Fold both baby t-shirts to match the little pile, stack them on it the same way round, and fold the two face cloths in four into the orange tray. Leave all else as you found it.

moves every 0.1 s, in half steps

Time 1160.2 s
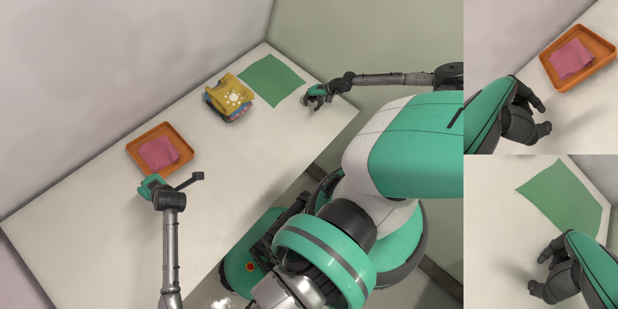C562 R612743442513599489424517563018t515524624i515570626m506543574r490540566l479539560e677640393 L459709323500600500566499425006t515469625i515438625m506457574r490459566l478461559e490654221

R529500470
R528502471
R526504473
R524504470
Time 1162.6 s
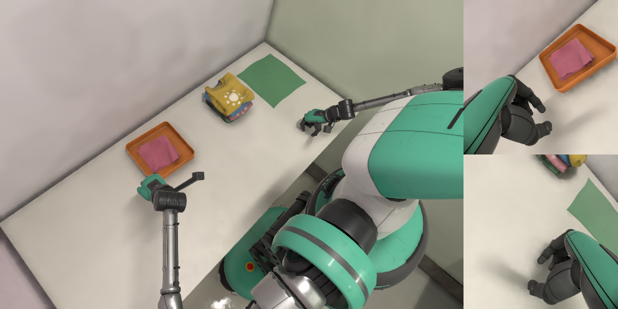C562 R603743409513599490422516560017t515524624i515569625m506543574r490540566l479539560e682638388 L459709323500600500566500425006t515469625i515438625m506457574r490459566l478461559e490654221

R496480513499502499500
R495470523499502499500i500501500
R493464530499502499500i500498499
R492472540499502499500i500497499
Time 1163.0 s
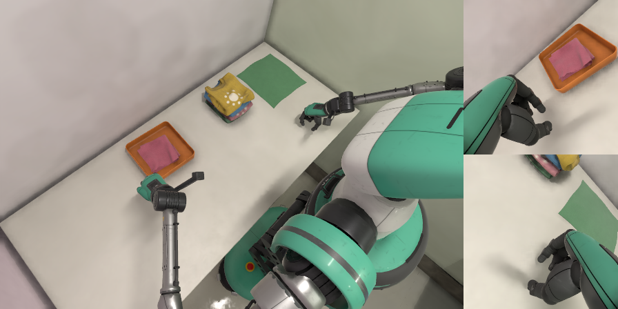C562 R602737413514598489423518561019t515524624i515571625m506543574r490540566l479539560e682637387 L459709323500600500566499425006t515469625i515438625m506457574r490459566l478461559e490654221

R491484547
R488492553500502500500
R487496557
R487496560
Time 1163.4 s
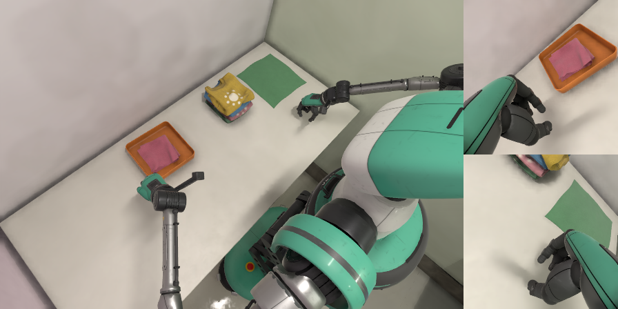C562 R599736424514598488424518562018t515524624i515570625m506543574r490540566l479539560e680638390 L459709323500600500566499425006t515469625i515438625m506457574r490459566l478461559e490654221

R487496562
R487496565
R486498567
R486498567
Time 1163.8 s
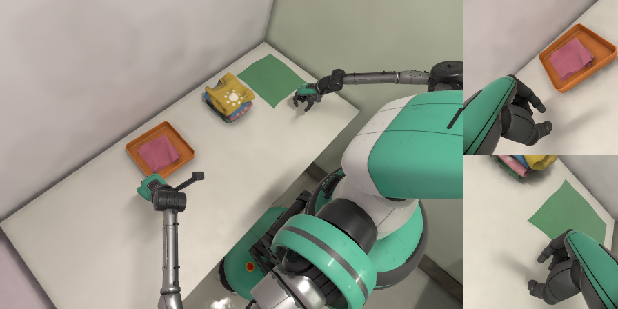C562 R596736437514598488424518562018t515524624i515570625m506543574r490540566l479539560e675640395 L459709323500600500566500425006t515469625i515438625m506457574r490459566l478461559e490654221

R486498567
R486498567
R485498564
R484498562
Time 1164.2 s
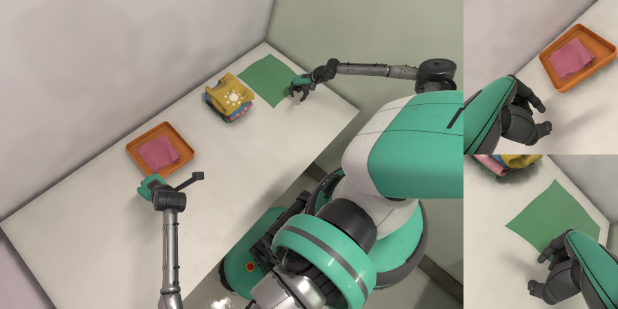C562 R592735451514598488424519562018t515524624i515570625m506543574r490540566l479539560e668644400 L459709323500600500566500425006t515469625i515438625m506457574r490459566l478461559e490654221

R483500561
R480506561
R478514563e452516526
R482524550e452514523
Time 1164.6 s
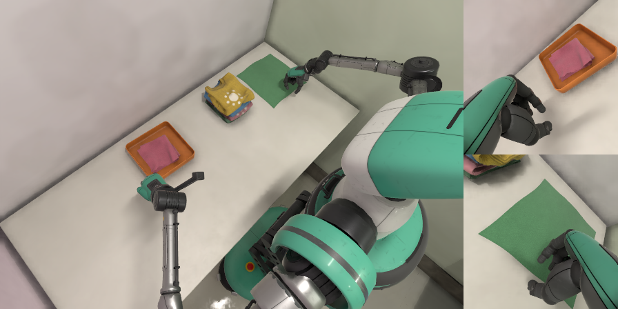C562 R588738463514598488424519562018t515524624i515570625m506543574r490540566l479539560e659647405 L459709323500600500566499425006t515469625i515438625m506457574r490459566l478461559e490654221

R489528534
R496530516
R500530503
R501518499
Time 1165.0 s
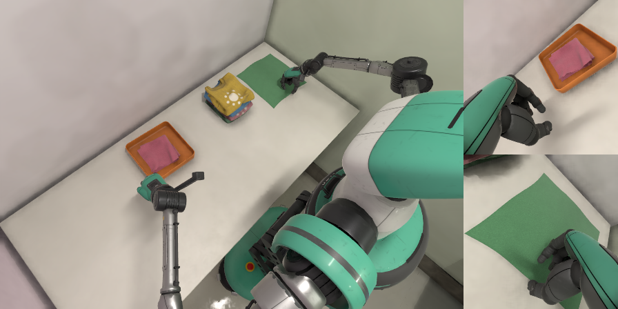C562 R587744466514598488424519562018t515524624i515570625m506543574r490540566l479539560e653650407 L459709323500600500566499425006t515469625i515438625m506457574r490459566l478461559e490654221

hold
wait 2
R501504501i500500501
hold
R501506499
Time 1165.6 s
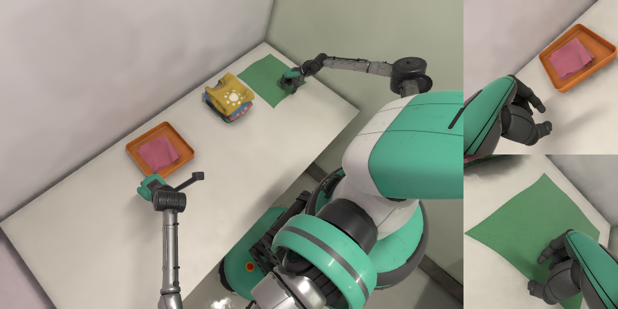C562 R586744466514598488424518562017t515524624i515569626m506543574r490540566l479539560e653650407 L459709323500600500566500425006t515469625i515438625m506457574r490459566l478461559e490654221

hold
R504508499i499502500
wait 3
Ri499503500
hold
Ri499503501
hold
hold
R503508500i499503501
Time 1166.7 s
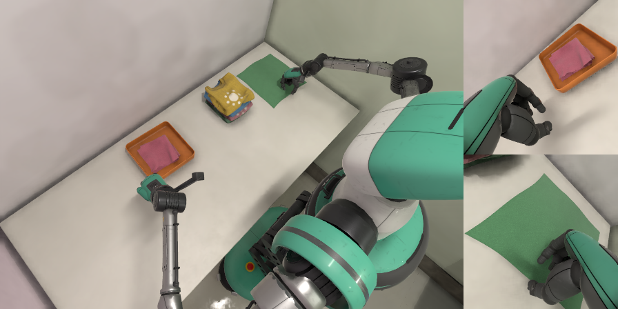C562 R587744466513598489423517562017t515524624i515569625m506543574r490540566l479539560e653651407 L459709323500600500566500425006t515469625i515438625m506457574r490459566l478461559e490654221

R504508499
R507508496i500504500
R513508490
R518508484
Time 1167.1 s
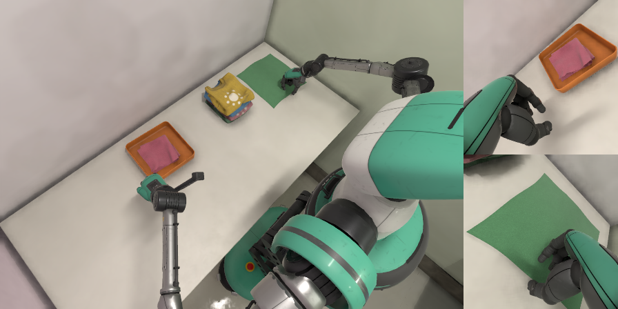C562 R587744465513599489423517562020t515524624i515573625m506543574r490540566l479539560e654650407 L459709323500600500566500425006t515469625i515438625m506457574r490459566l478461559e490654221

R524506478
R528506474i500498500
R529504473
R528504471i500497500
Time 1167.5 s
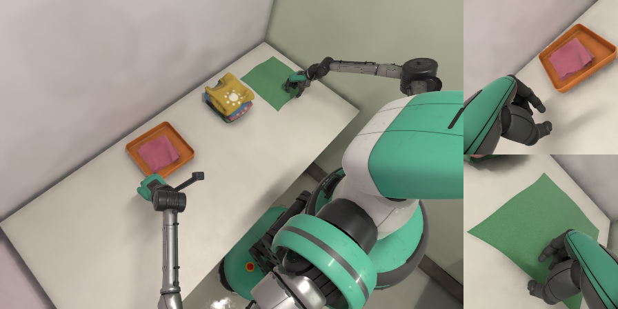C562 R593744460514598489424517562020t515524624i515573625m506543574r490540566l479539560e660648405 L459709323500600500566499425006t515469625i515438625m506457574r490459566l478461559e490654221

R528502471i500496500
R528502471
R528502471i500496500
R526500473
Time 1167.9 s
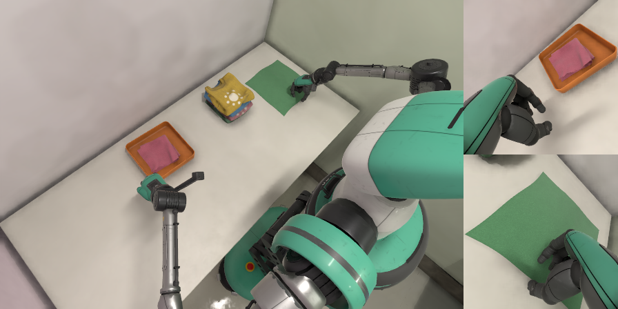C562 R598744455514598489424518562018t515524624i515570625m506543574r490540566l479539560e665646402 L459709323500600500566499425006t515469625i515438625m506457574r490459566l478461559e490654221

R526500473
R526500473
R526502473500502500500i501500500
R528504474i500501500
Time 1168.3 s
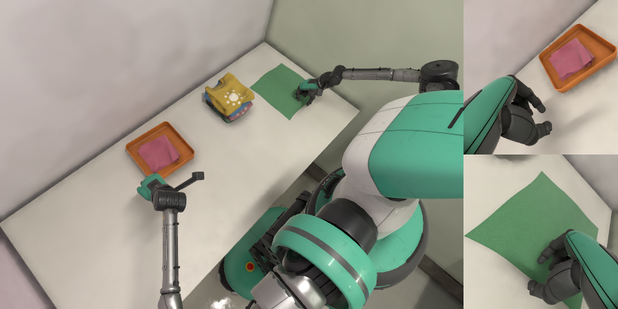C562 R604744450514598489424518563017t515524624i515569625m506543574r490540566l479539560e670643398 L459709323500600500566499425006t515469625i515438625m506457574r490459566l478461559e490654221

R528508474
R528508471
R528506471
R529504473
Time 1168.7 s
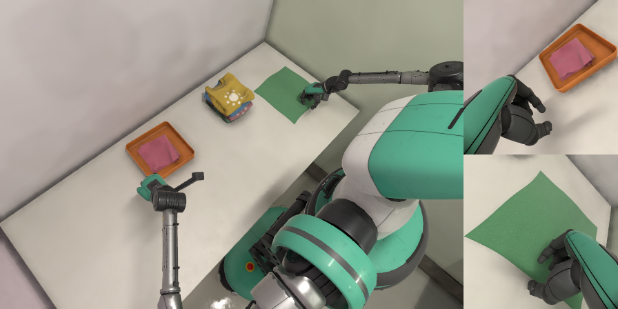C562 R609744445513599489424517563018t515524624i515570625m506543574r490540566l479539560e675641395 L459709323500600500566500425006t515469625i515438625m506457574r490459566l478461559e490654221

R529502473
R528502471
R526502473i500499500
R524502476
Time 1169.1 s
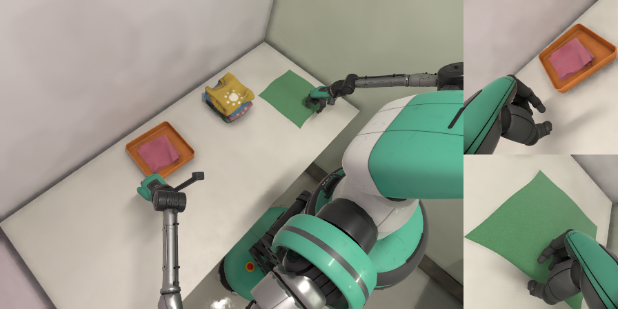C562 R614743439513598489424517563018t515524624i515570625m506543574r490540566l479539560e679638392 L459709323500600500566499425006t515469625i515438625m506457574r490459566l478461559e490654221

R522502477
R518500481
R514502486
R508502494
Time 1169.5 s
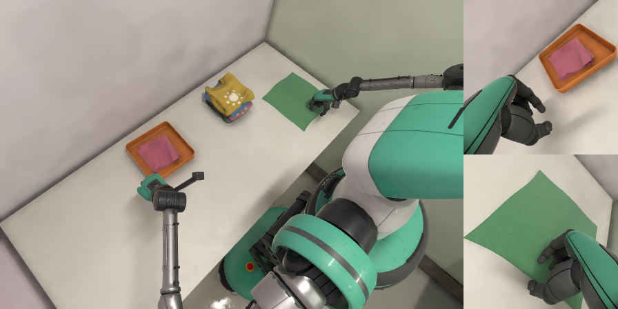C562 R618743436513598489424518563018t515524624i515570625m506543574r490540566l479539560e681636389 L459709323500600500566500425006t515469625i515438625m506457574r490459566l478461559e490654221

hold
R501502499
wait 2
R501502499
R504504490
